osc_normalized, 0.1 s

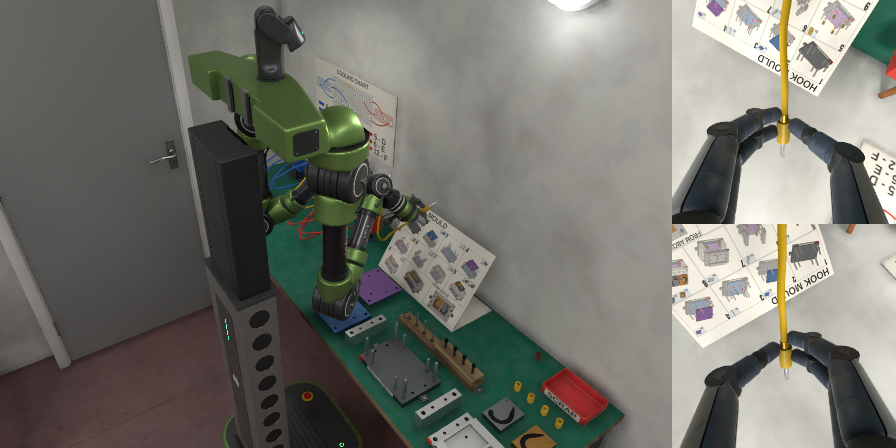R 477 -99 1218, 81 25 -53, 0 90 44, 8, tips 0 -12 145, 12 11 147, -12 14 147. L 477 96 1218, 81 -26 -53, 0 90 -44, 8, tips 0 13 144, 12 -11 146, -12 -13 147. Base. Camera -501 -1132 2150, 44 69 -57, 84 -54 -1

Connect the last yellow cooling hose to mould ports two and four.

[0.000, 0.003, 0.000, 0.000, 0.000, 0.000, 1.00, 0.000, 0.000, 0.000, 0.000, 0.000, 0.000, 0.000, 0.000, 0.000, 0.000, 0.003, 0.000, 0.000, 0.000, 0.000, 1.00, 0.000, 0.000, 0.000, 0.000, 0.000, 0.000, 0.000, 0.000, 0.000, -0.043, 0.197, -0.001]
